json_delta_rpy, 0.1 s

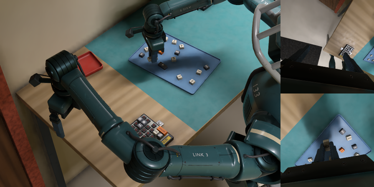R 560 -175 50, 0 0 -100, 74 -67 0, 18. L 536 339 307, 0 0 -100, 0 -100 0, 110. Base. Camera 0 896 1340, 31 -54 -78, -88 -48 -2

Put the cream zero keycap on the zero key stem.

{"right": {"position": {"x": -9.9, "y": 18.8, "z": 4.1}, "rotation": {"roll": 0.0, "pitch": -0.1, "yaw": 1.6}, "grip": 0.11}}
